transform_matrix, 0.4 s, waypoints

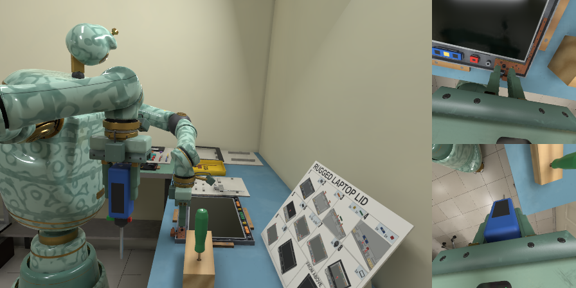R 363 -364 247, 0 0 -100, 100 1 0, 42. L 453 -77 47, 0 0 -100, 12 -99 0, 15. Base. Camera 572 -924 488, -3 98 -21, 100 5 7
right matrix: -0.009 1.000 0.004 0.363 1.000 0.009 -0.004 -0.364 -0.004 0.004 -1.000 0.247; gripper: 0.042
left matrix: 0.993 0.121 0.002 0.453 0.121 -0.993 0.003 -0.077 0.003 -0.003 -1.000 0.047; gripper: 0.015
base: 0.000 0.000 0.000

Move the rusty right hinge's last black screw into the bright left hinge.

right matrix: -0.010 1.000 0.005 0.363 1.000 0.010 -0.004 -0.364 -0.004 0.004 -1.000 0.248; gripper: 0.032
left matrix: 0.993 0.122 0.002 0.454 0.122 -0.993 0.005 -0.077 0.002 -0.005 -1.000 0.025
